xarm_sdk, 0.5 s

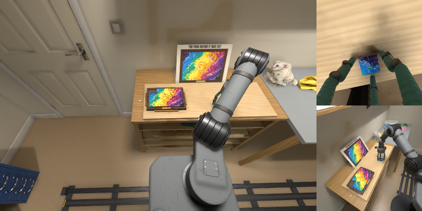R 544 -290 39, -1 0 -100, 47 -88 -1, 77. Base. Camera 12 167 814, 58 -2 -82, -3 -100 0
arm.set_servo_cartesian([544.4, -289.6, 39.4, -179.7, 0.5, 28.1])
arm.set_gripper_position(510)
base.move(0.0, 0.0, 0.0)

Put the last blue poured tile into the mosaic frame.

arm.set_servo_cartesian([544.5, -289.5, 39.5, -179.7, 0.5, 28.1])
arm.set_gripper_position(378)
base.move(0.0, -0.1, 0.0)
